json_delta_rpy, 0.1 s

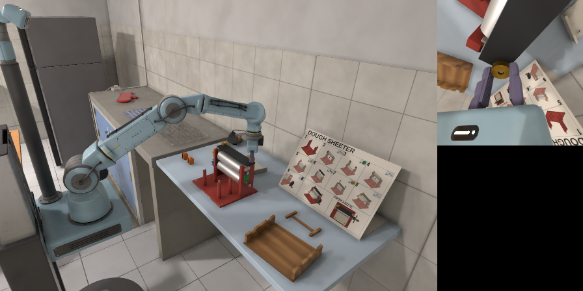R 694 -216 189, 0 -1 -100, 68 73 -1, 27. Base. Camera -28 -1004 752, 51 74 -44, 82 -57 1

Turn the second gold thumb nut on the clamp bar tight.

{"arm": {"position": {"x": 0.7, "y": -3.0, "z": 0.0}, "rotation": {"roll": -0.1, "pitch": -0.1, "yaw": -12.1}, "grip": 0.01}}
